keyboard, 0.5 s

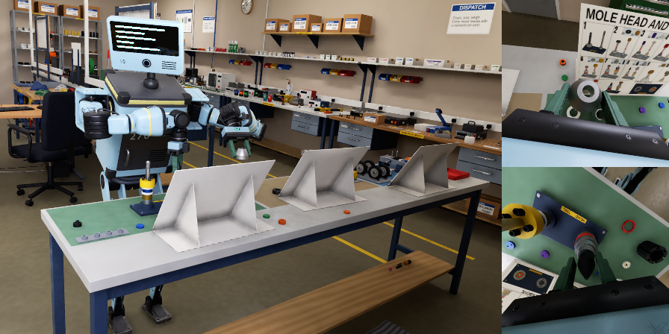R -264 458 1636, 1 100 0, 19 0 98, 36. L -6 376 1650, 31 74 -60, -89 0 -46, 57. Base. Camera 1438, 2 25 97, 100 -9 0

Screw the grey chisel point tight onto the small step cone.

R> e1 x36 L> x10
